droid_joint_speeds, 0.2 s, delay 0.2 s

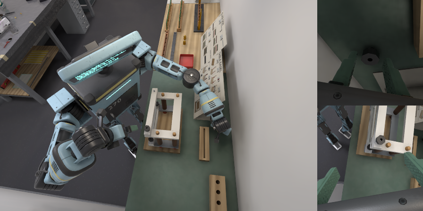R joints 114 40 -54 98 -52 106 -73, 373 -151 454, -18 47 -87, 53 79 31, 110. L joints 97 21 -105 44 -100 83 -58, 622 329 37, -3 34 -94, -100 -9 0, 44. Torso joints 489. Base. Camera 703 -197 1084, -42 32 -85, 72 69 -9

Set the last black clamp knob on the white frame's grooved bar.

[0.00, 0.00, 0.00, 0.00, 0.00, 0.00, 0.00, 0.00, -0.04, -0.01, 0.00, -0.05, 0.00, -0.04, -0.03, 0.60, 0.000, 0.000, 0.000, 0.00]
